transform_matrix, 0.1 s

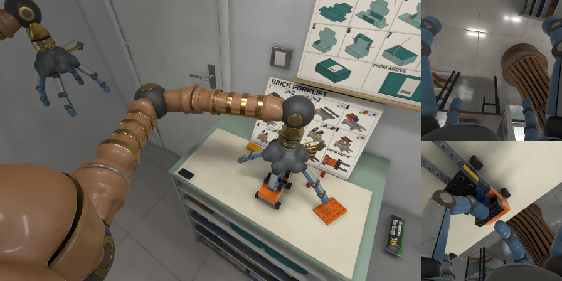R 263 -728 119, -5 6 -100, -61 79 8, 21, tips 0 -20 162, 145 0 158, 0 20 162, -146 0 158. L 746 -119 335, 0 0 -100, 0 -100 0, 195, tips 0 110 179, 110 0 179, 0 -110 179, -110 0 179. Base. Camera -73 -448 748, 69 -14 -71, -29 -95 -9
right matrix: -0.791 -0.610 -0.049 0.263 -0.612 0.788 0.061 -0.728 0.001 0.079 -0.997 0.119; gripper: 0.021; thumb: 0.000 -0.020 0.162; index: 0.145 0.000 0.158; middle: 0.000 0.020 0.162; ring: -0.146 0.000 0.158
left matrix: 1.000 0.000 -0.002 0.746 0.000 -1.000 0.002 -0.119 -0.002 -0.002 -1.000 0.335; gripper: 0.195; thumb: 0.000 0.110 0.179; index: 0.110 0.000 0.179; middle: 0.000 -0.110 0.179; ring: -0.110 0.000 0.179
base: 0.000 0.000 0.000

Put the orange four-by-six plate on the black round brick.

right matrix: -0.744 -0.667 -0.044 0.240 -0.668 0.743 0.045 -0.765 0.003 0.063 -0.998 0.128; gripper: 0.029; thumb: 0.000 -0.024 0.162; middle: 0.000 0.024 0.162; ring: -0.145 0.000 0.158
left matrix: 1.000 0.000 -0.002 0.745 0.000 -1.000 0.003 -0.119 -0.002 -0.003 -1.000 0.335
